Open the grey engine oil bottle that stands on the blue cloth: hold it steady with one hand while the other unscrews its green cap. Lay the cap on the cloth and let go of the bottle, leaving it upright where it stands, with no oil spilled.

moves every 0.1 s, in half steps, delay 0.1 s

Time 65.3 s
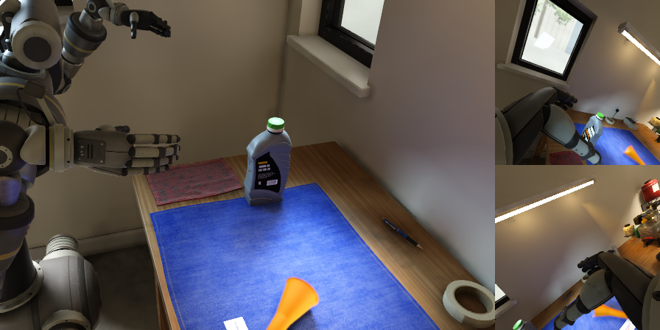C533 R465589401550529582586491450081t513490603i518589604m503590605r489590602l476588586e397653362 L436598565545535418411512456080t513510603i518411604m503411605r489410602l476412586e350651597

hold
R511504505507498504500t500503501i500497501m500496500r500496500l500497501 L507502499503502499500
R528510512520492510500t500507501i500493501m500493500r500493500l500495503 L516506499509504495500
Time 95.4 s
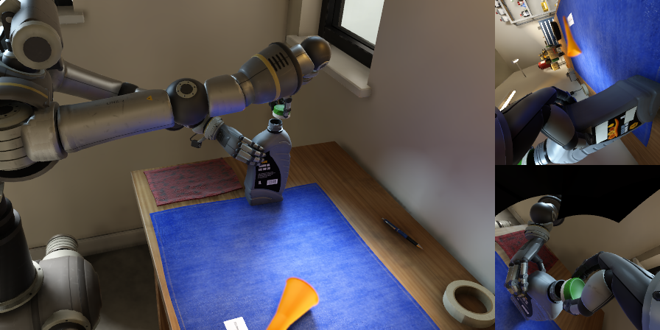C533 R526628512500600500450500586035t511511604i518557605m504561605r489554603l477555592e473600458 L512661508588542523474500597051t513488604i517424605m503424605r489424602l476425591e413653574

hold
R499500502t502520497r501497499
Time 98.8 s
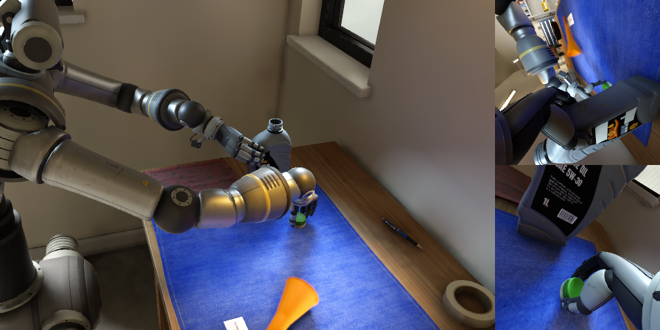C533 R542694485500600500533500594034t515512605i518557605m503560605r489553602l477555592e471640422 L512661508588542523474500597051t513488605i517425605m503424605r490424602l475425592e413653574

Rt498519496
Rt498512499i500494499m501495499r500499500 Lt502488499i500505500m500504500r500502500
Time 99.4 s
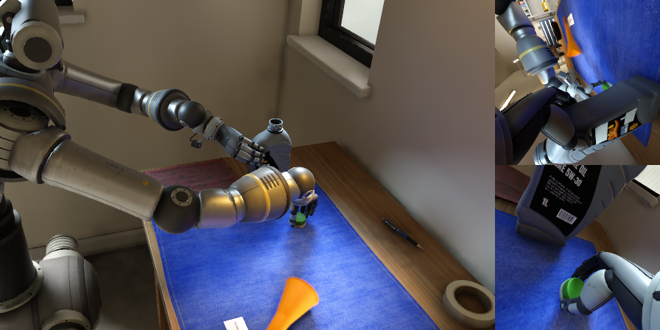C533 R542694486500600500534500594037t515510605i518558606m503561606r489553602l477555592e471640421 L512661508588542523474500597054t512490605i517424606m503424605r489424602l475425592e413654574

R500482500t500499500i500501500m500501500r500502500l500502500 Lt501500500i500499500m500498500l500498499
R500464500t500496500i500504500m500504500r500505500l500505500 Lt501504500i500496500m500496500r500496500l500496499
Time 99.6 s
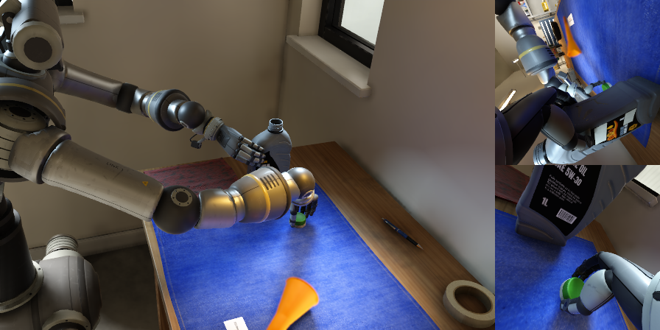C533 R542694485500600500535500594038t515510605i518559606m503562606r489554602l477556592e471640421 L512661508588542523474500597055t512491605i517423606m503423605r489423602l475424592e413654574

R501448498t499494500i500511500m500508500r501512500l500510500 L498498499t501510500i500492500m500493500r500493500l500494498
R497436496t499493500i500513500m500510500r501512500l500515500e507468481 L494496499t500514500i501490499m500491500r500492500l501493497
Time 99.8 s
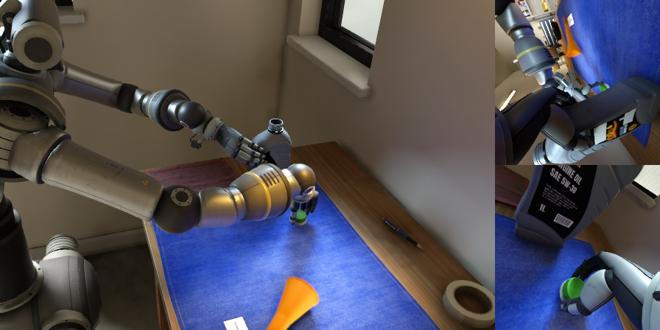C533 R542690485500600500535500594041t515509605i518561606m503563606r489556602l477558592e472639420 L512661508588542523474500597057t512491605i517422606m503421605r489421602l475422591e413654574

R495428487t499495500i500511500m500509500r500515500l501514499e505462471 L484492496t500514499i501493498m500492500r500491500l501493497
R493424479t499498500l501508499 L472486493t500511498l501494497
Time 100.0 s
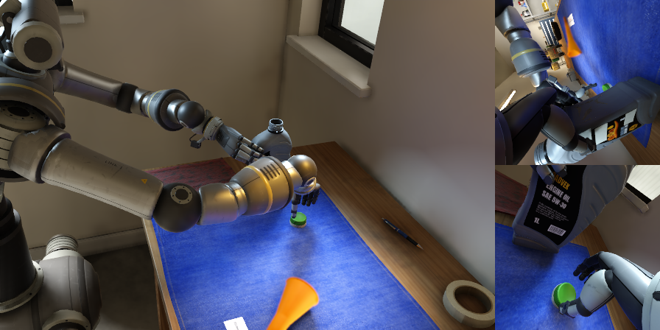C533 R541684485500600500535500594052t514504605i518569606m503570606r490565602l476567593e472636418 L511661508588542523475500597072t513500605i517414605m503416605r489416602l475418589e413654574

R490432471t499501500 L461482489r500497500
R490442466l500502500 L453478486
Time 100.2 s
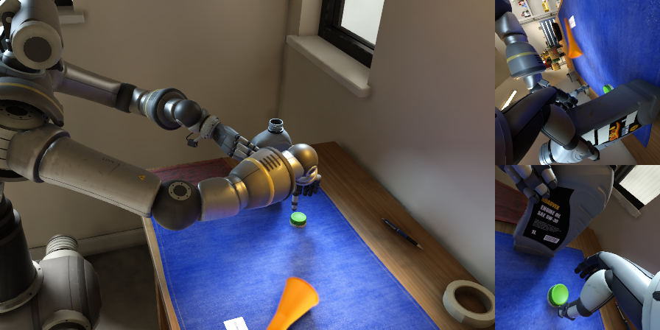C533 R541675483500600500535500594060t513502605i518574606m503574606r489573602l477574592e472632414 L509659508588542523474500597080t513507604i518414605m503411605r489410602l476415587e412654575

R492452467 L445476484
R493464474l500501500 L443474485
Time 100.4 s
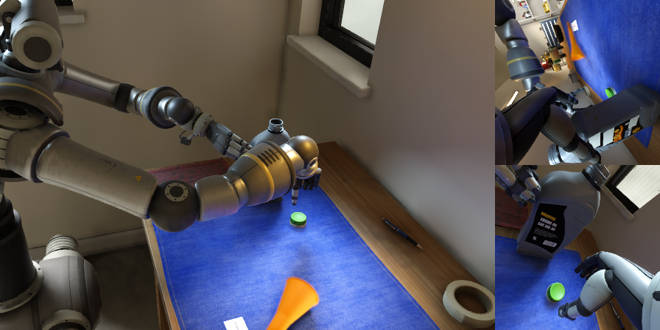C533 R540669479500600500535500594059t513503605i518575606m503575606r489575602l477575591e472630410 L504657506588542523475500597080t513510603i518414605m503411605r489410602l476413586e410654576

R495482487 L446474487
L453476488
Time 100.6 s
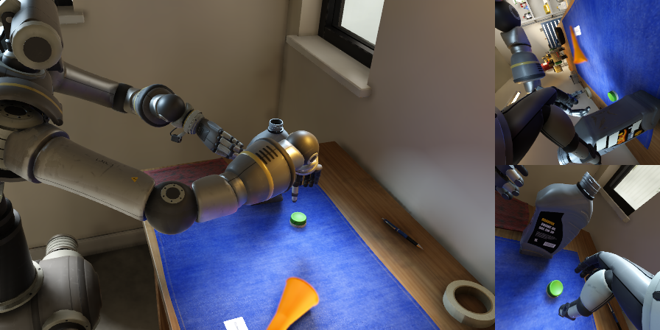C533 R539665476501600500535500594059t513503605i518575606m503575606r489575602l477575592e471628407 L497654504588542523475500597080t513510603i518414605m503411605r489410602l476412586e408655577

L459480489
L469486491
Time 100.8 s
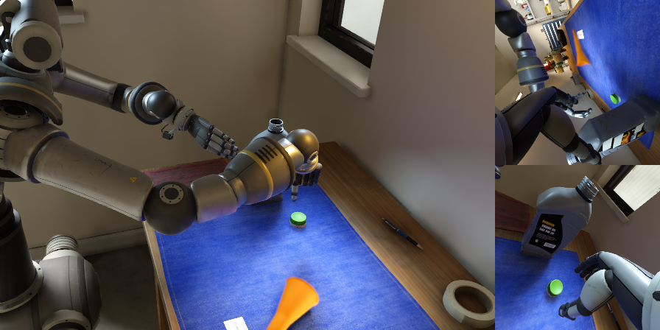C533 R539664476500600500535500594059t513504605i518575606m503575606r489575602l477576591e471628407 L492652503588542523474500597080t513510603i518414605m503411605r489410602l476412586e408655577

L483492494
hold
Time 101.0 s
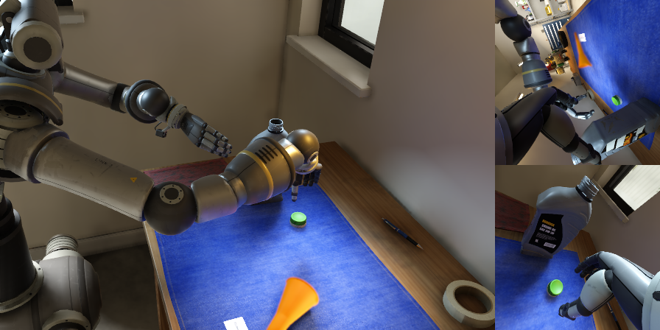C533 R539664476500600500535500594059t513504605i518575606m503575606r489575602l477576591e471628407 L488650502588542523475500597080t513510603i518414605m503411605r489410602l476412586e407656577

L500500500
hold
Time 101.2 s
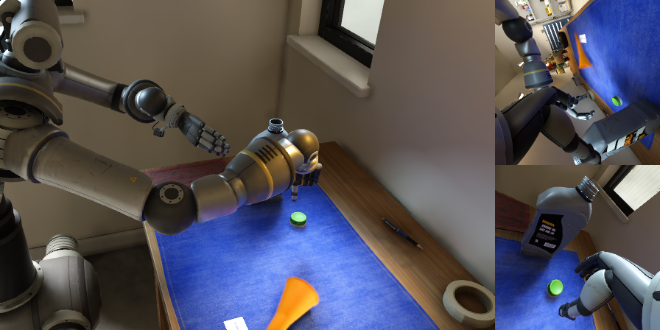C533 R539664476500600500534500594059t513504605i518575606m503575606r489575602l477576591e471628407 L488649502588542523474500597080t513510603i518414605m503411605r489410602l476412586e407656577

hold
hold
